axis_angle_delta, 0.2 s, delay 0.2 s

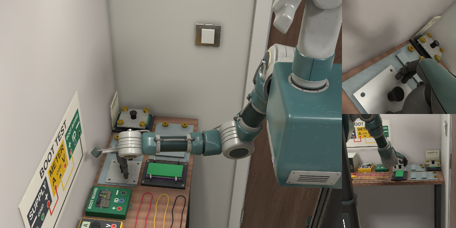R 513 -309 19, 0 -1 -100, 30 -95 1, 63, tips 15 7 124, 24 86 125, 6 86 125, -10 40 66, -21 39 60. Base. Camera 291 770 1108, 4 -78 -62, -100 -5 0

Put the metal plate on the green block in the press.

position: 0.0 0.0 -0.3; rotation: -0.12 -0.94 0.33 0.1; gripper: 5.7; thumb: 0.0 0.5 0.0; index: 0.0 -0.5 0.0; middle: 0.0 -0.5 0.0; ring: 0.0 0.0 -0.1; little: 0.0 0.0 0.0
base: 0.0 0.0 0.0
